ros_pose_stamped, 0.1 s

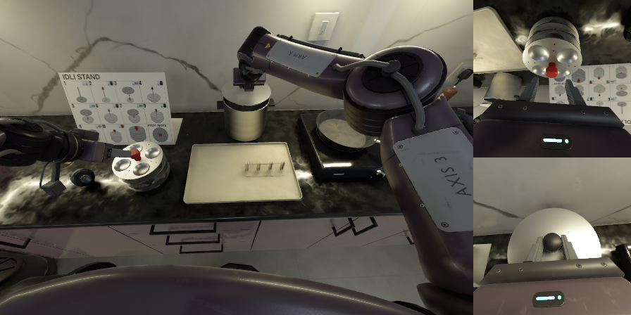R 784 40 1090, 71 10 -69, 14 -99 0, 35. L 409 393 1067, 58 -7 -81, 12 99 0, 54. Base. Head 6 52. Camera 131 11 1448, 61 6 -79, 11 -99 0
right_pose: {position: {x: 0.7837, y: 0.0399, z: 1.0903}, orientation: {x: -0.918, y: -0.065, z: -0.390, w: 0.029}}
right_gripper: {position: 0.0351}
left_pose: {position: {x: 0.4092, y: 0.3927, z: 1.0670}, orientation: {x: 0.056, y: 0.949, z: -0.018, w: 0.309}}
left_gripper: {position: 0.0540}
base: {forward: 0.0000, left: 0.0000, turn_left: 0.000}
head: {pan: 0.107, tilt: 0.903}

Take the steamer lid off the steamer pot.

right_pose: {position: {x: 0.7839, y: 0.0335, z: 1.0912}, orientation: {x: -0.918, y: -0.066, z: -0.390, w: 0.029}}
right_gripper: {position: 0.0252}
base: {forward: 0.0000, left: 0.0001, turn_left: 0.000}
